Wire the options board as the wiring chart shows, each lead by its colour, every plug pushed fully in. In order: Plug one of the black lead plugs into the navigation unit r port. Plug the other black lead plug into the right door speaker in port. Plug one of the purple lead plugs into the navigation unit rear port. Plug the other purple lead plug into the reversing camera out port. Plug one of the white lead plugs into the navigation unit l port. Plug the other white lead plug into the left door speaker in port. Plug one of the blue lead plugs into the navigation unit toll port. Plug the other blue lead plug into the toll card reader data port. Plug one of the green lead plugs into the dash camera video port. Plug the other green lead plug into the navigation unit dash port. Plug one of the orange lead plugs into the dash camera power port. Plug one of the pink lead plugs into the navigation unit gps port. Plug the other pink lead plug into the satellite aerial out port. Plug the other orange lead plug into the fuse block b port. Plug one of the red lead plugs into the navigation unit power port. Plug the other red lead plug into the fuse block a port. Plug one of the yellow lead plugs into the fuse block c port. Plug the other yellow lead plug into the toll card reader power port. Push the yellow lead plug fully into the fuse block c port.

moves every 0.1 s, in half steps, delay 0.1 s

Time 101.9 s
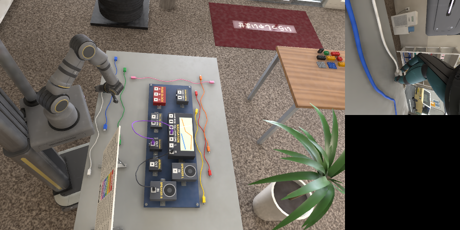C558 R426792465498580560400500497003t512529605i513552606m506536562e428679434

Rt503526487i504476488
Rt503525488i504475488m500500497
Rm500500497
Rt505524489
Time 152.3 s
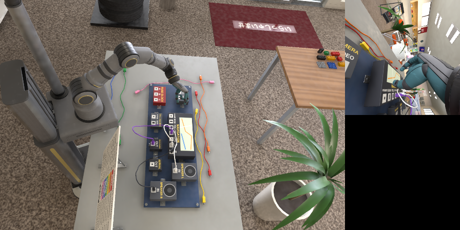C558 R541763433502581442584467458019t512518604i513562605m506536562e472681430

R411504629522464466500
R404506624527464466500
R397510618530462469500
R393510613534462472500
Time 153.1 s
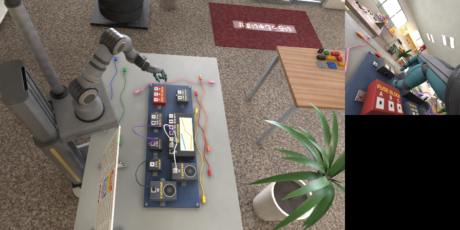C558 R515765469543586473584451476019t512518604i513562605m506536562e457674441

R375516588551462493500
R373516585553462496500
R372516581555464502500
R370518577558464507500
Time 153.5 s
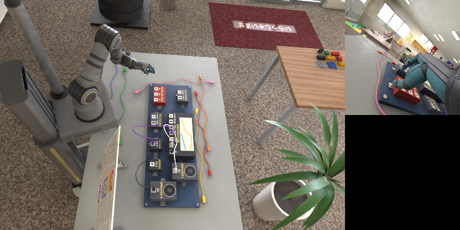C558 R497767483551586505585451480019t512518604i513562605m506536562e451673444

R370518573558466513500
R369520569559468520500e485512524
R367522565557470525500e490518526
R365522562555470530500
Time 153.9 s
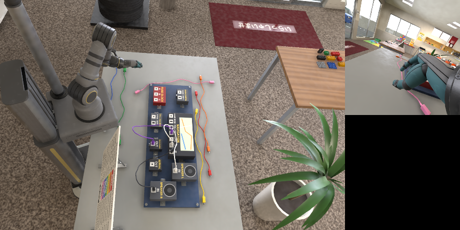C558 R475770498541581542591462483019t512518604i513562605m506536562e447674448

R364522558552472534500
R364524554549472537500
R366526548547474538500
R373532545543476538500
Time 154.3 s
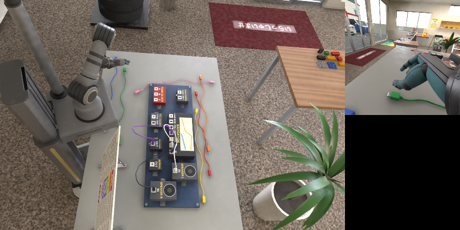C558 R454773508521571568598482489019t512518604i513562605m506536562e446677452

R401544533533482531500
R433554521520488522500
R466546508512492512500
R486528502505496507500
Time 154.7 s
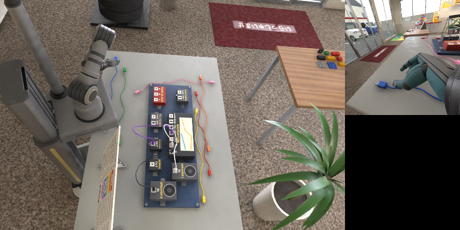C558 R438780513504560580600498496019t512518604i513562605m506536562e444685459

R497512499
hold
hold
hold
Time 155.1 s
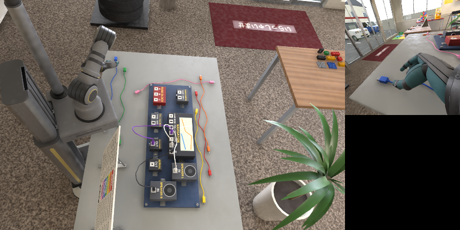C558 R437782514502559581600500497019t512518604i513562605m506536562e444688461

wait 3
R504498498
hold
hold
R504508524500498500500
R503520551498496501500
R505532575498494501500
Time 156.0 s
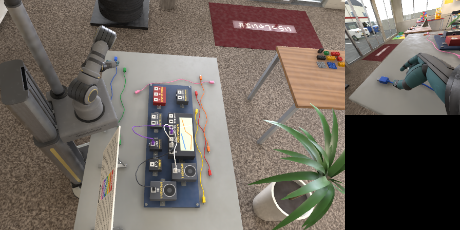C558 R437782514502559581600500498019t512518604i513562605m506536562e444688461

R503540582498494501500
R502542569
R503542551500496500500
R502530530
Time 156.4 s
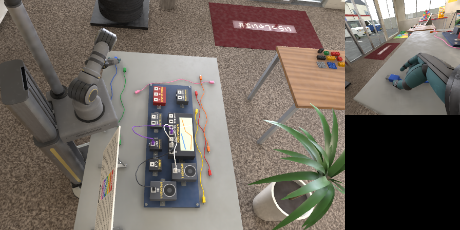C558 R438789526500560580600500500019t512518604i513562605m506536562e444694464

R502518514
hold
Rt500502500i500497500
Rt500505500i500495500
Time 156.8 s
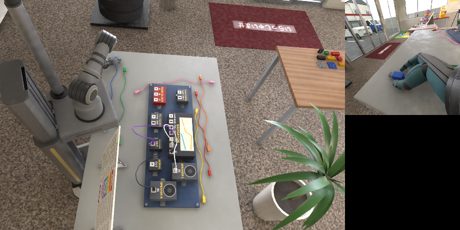C558 R438792529499560580600500501019t512518604i513561605m506536562e443698466

hold
Rt500504500i500495500
Rt500503500i500495500
Rt500503500i500495500
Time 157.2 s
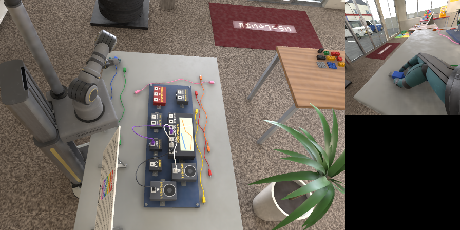C558 R438792529499560580600500501011t513523604i513556605m506536562e443698466

Rt500503500i500495500
Rt500504500i500495500
Rt501504499i501494498
Rt502514495i503485494m500500498
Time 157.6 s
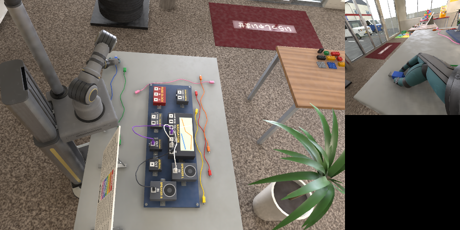C558 R438792529499560580600500501007t513524605i513552606m506536562e443698466

Rt502524490i504477489m500500497
Rt502526489i504477488
Rt503526489i504476488m500500497
Rt504525490m500500497
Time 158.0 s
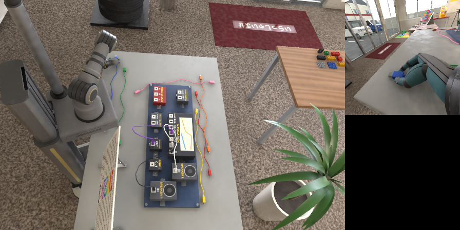C558 R438792529499560580600500501005t512526604i515550605m506536559e443698466

hold
Rm500500497
hold
hold
R502472499m500500498
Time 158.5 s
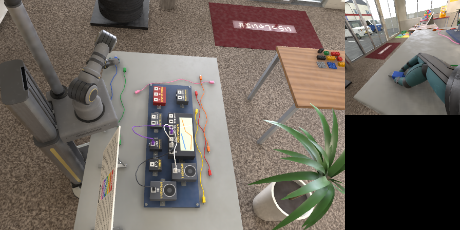C558 R438792529499560580600500501005t512526604i513550605m506537556e443698466

R504446498
R513418494499502498500
R529408487497506499500t504526489m500501499
R560414473496512495500
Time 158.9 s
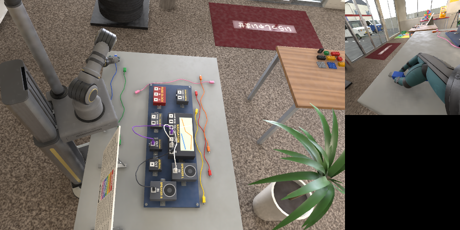C558 R438786529499560580600500501005t512526604i513550605m506537554e444694464

R591428458493518494500
R613442443490522491500
R621450433487524490500
R624454425484524489500
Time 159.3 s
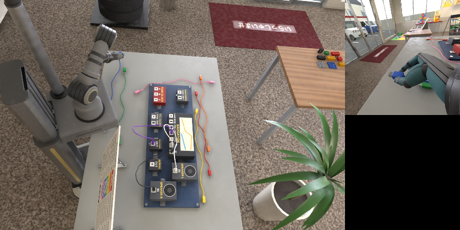C558 R449775524506562578600497494006t512526604i513550605m506538553e446682456

R624456419480524489500
R621458413477522488500
R619460408475522487500
R615464403472520486500
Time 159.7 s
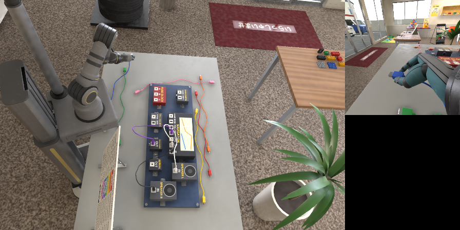C558 R467768513519568571598491483006t512526604i513550605m506538553e449673446

R611466400468520488500
R607468396466518487500
R605470392462518488500
R601472387458516490500
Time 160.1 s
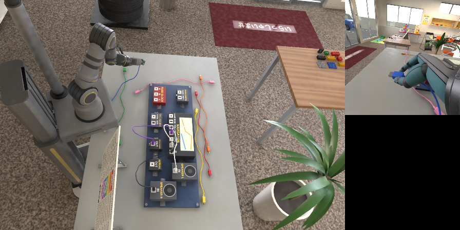C558 R484763498530576557595481475006t512526604i513550605m506538553e448666437

R598474385456516493500
R592476381452514495500
R588478378451512498500
R583480376448510501500
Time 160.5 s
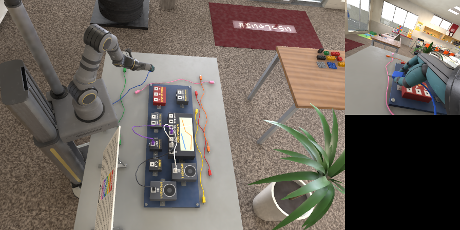C558 R499760480537585537592472473006t512526604i513550605m506538553e446662429

R579484373447510504500
R574488371444508507500
R571490368443506510500
R567492365441504515500
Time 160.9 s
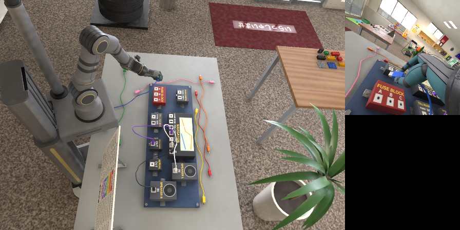C558 R511757461537592511591466477006t513526604i513550605m506538553e444659423

R564494362441502520500t505526489i505477489
R558496360441500524500
R556500359441498526500
R551502357442496532500
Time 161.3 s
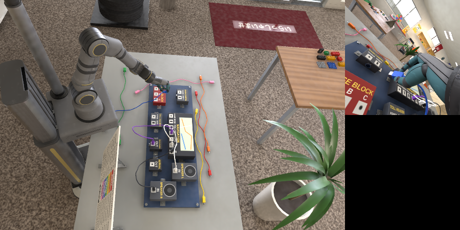C558 R521757440529594482594468486006t514526604i513550605m506538553e445658419

R545506355443494534500
R539508356445492540500
R533514358450492540500
R525528379459492536500
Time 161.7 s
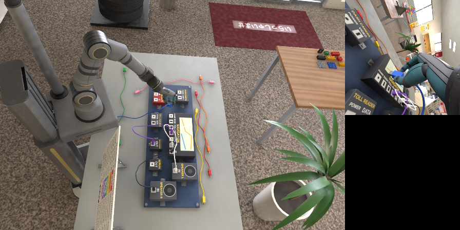C558 R527757418514588456598482496005t515526604i513550605m506538553e448659417

R520546406467494530500t501526489e555524491
R511558441
R506562469
R502548486495498504500
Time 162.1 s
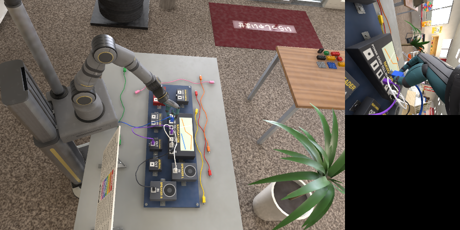C558 R530762401502580440600498501005t515526604i513550605m506538553e455662416

R500528496498498501500
hold
R500504500
hold
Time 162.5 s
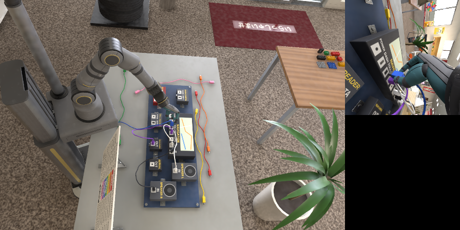C558 R530768400501579438600500502005t515526604i513550605m506538553e460665416

hold
Rt500526489
hold
hold
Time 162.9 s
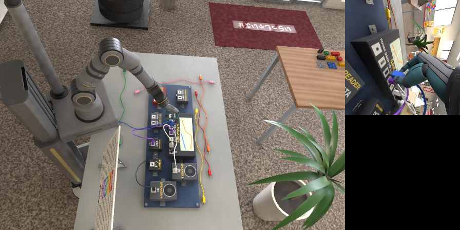C558 R530768400501579438600500502005t515526604i513550605m506538553e460665416

hold
hold
R500500500
hold
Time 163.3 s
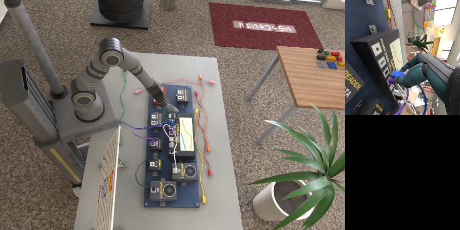C558 R530768400501579438600500502005t513526604i513550605m506538553e460665416

hold
R501506502502496499500
R501510502501492497500
R501512502
R500510500
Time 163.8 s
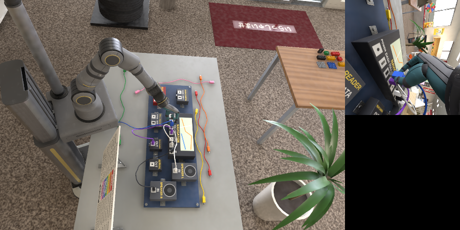C558 R530769400502579439600500503005t513526604i513550605m506538553e460665416

R500508500
R500508500
R500510500
R500510500
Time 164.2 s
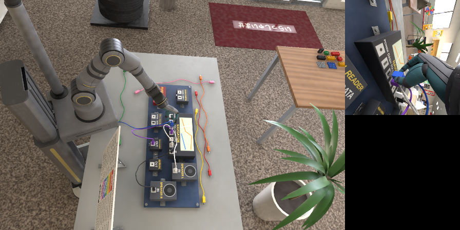C558 R530770400504579439600499505005t513526604i513550605m506538553e461666416

hold
hold
hold
hold
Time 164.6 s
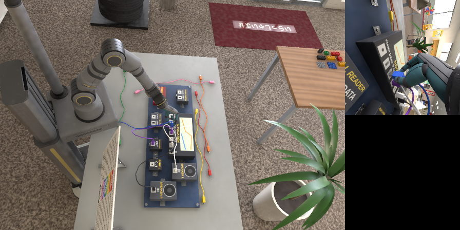C558 R530771400504579439600499505005t513526604i513550605m506538553e462666417

hold
R500508500t503530485i506471484
R499512498t503531484i506470483
R497518499t504532484
R497522497
R494524496
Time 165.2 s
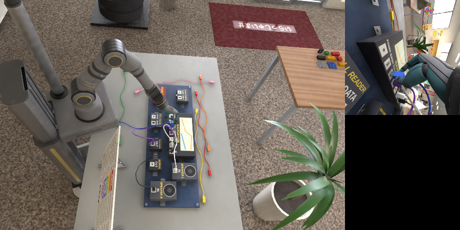C558 R530773400505579439600498505005t512527604i513551605m506538553e462667417

R492524497
R492526497
R495526498
Rt506529486i507468482
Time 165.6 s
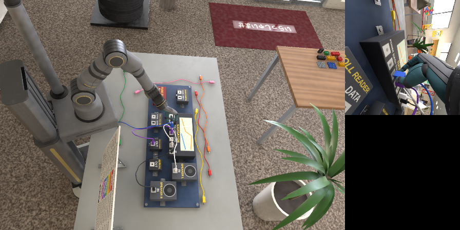C558 R530774400505579438600497505004t510529603i513552605m506538553e464668417

hold
hold
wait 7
R498508496t504517494i504480492
R499504498t500502500i500498500
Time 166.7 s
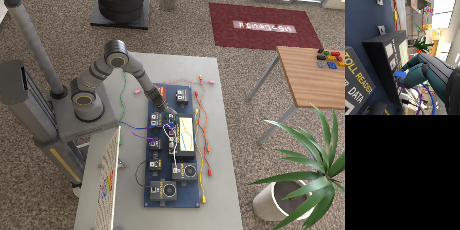C558 R530775400505579438600498505004t509529603i513552605m506538553e464669418

Rt500499500i499501500
Rt500498500
Rt501498499i499501499
Rt500498500i499501500
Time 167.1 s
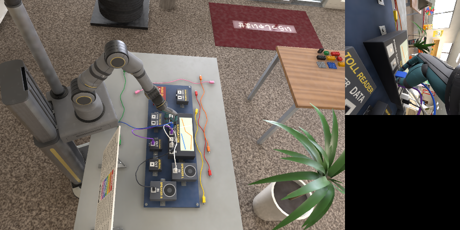C558 R529776400504579439600498505007t509527603i514555606m506538553e465669417

Rt500497500i499502499
R501496502i499502499
R501478517i500501500
R501458537t501496500i500503500m500499502
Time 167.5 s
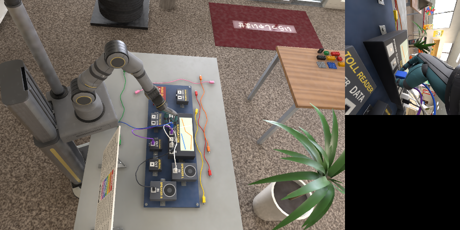C558 R529776400504579439600499505011t509524603i512557605m506538553e465669417

R502438554504502498500t502494501i500504500m500500505
R506428563508506492500t503495501i500503500m500500505
R516430556517518484500m499500505
R528438542527530473500t502498501m499500504
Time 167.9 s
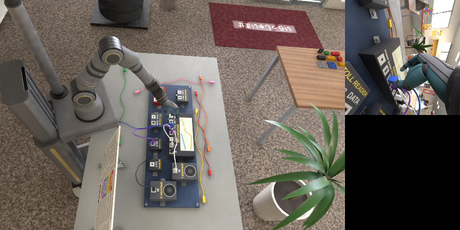C558 R530767408505580440600497504018t511519604i512561605m506537558e460665418

R533452531536540467500m500500504
R534460522540546462500m500500502
R529468516540550462500
R525472513542552462500m500500501
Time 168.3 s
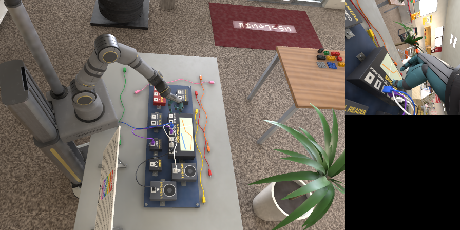C558 R534761413508587451598484486019t513517604i512561605m505537562e456663418

R522474510542552462500
R521476508542552462500
R518478507540552462500
R517480508541552464500
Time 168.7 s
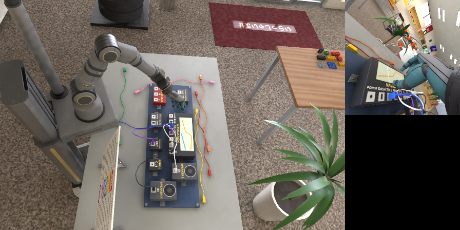C558 R538756415516594470583471453019t513517605i513561605m505537562e456663419

R515484509541552464500
R515484509540552462500
R514484507540552462500
R514484507540554462500
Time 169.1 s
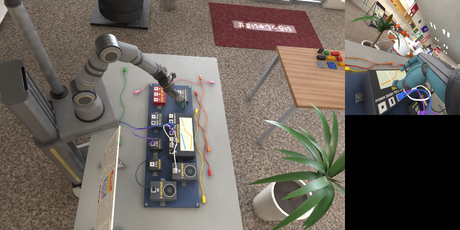C558 R541754417528595484561470426019t513517605i513561605m505537562e457664419

R512486508540552462500
R511488506537552464500
R510490507532544468500
R506492504525536473500
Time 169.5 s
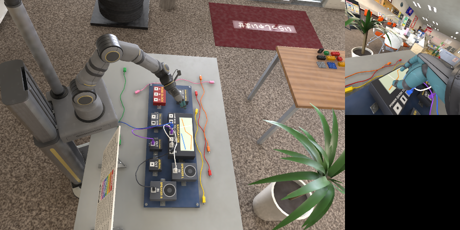C558 R543752418543590494533478408019t513517605i512561605m505537562e458665420

R505494502517524484500
R503496501
R503498501505506496500
hold
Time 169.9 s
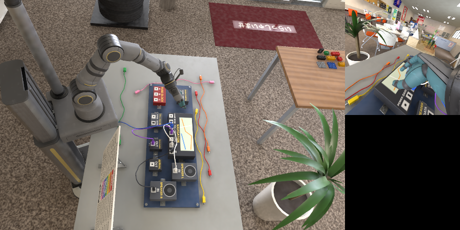C558 R544751419550586495519484403019t513517605i513561605m505537562e459665421

hold
hold
hold
B500506500
B499518500
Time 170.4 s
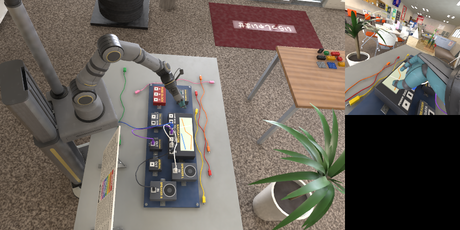C558 R544750419551586496518484403019t513517605i513561605m505537562e459665421

B499532500
B499544501
B499554501
B498562501
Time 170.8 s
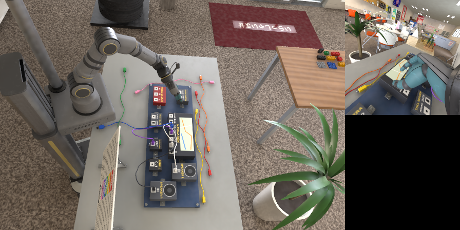C558 R539750429551586496518484403019t513517605i513561605m505537562e454665431

B498567500
B498569501
B498568501
B498564501
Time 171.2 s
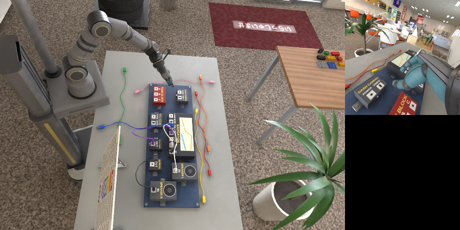C558 R526750456551586496519484403019t513517605i513561605m505537562e443665455

B498557500
B498548500
B499536500
B499523501
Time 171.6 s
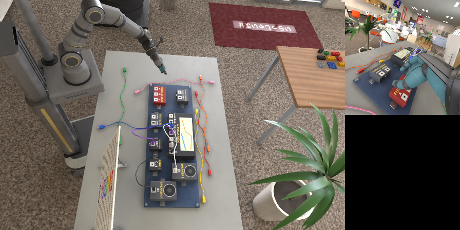C558 R517750476551586496519484403019t513517605i513561605m505537562e432665476

hold
hold
hold
hold
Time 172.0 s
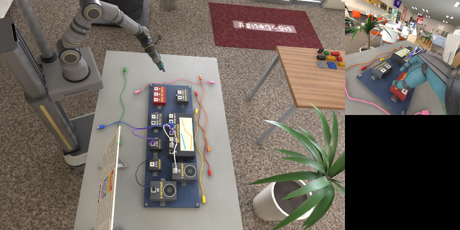C558 R515750479551586496519484403019t513517605i513561605m505537562e430665481

hold
hold
hold
R490504474505514496500
R479508448510530493500
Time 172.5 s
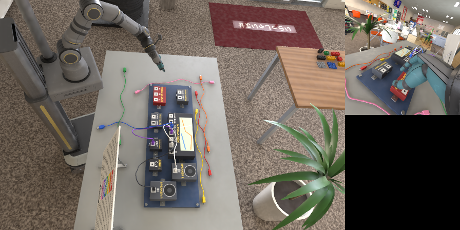C558 R515750480551586496519484403019t513517605i513561605m505537562e430665481

R463514416513546490500
R450520397516558486500
R439526387515566485500
R432530386514570483500
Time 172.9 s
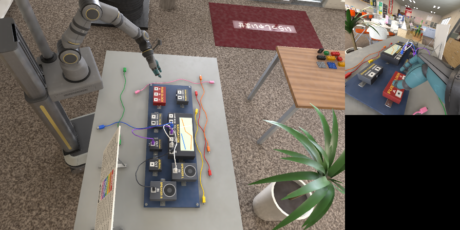C558 R510752468554583490496490401019t513517605i513561605m505537562e429665479

R424532387511572484500
R416532390509572485500
R410532396506572484500
R405534400504572485500
